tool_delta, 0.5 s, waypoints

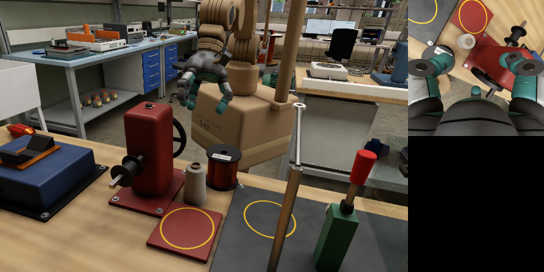R -2 208 591, -16 90 -42, -98 -9 19, 84, tips 0 -52 119, 45 26 119, -45 26 119. Camera 459, 2 45 89, 100 -5 0

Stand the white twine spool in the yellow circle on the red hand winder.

R514476594493471526501t500500500i500500500m500500500
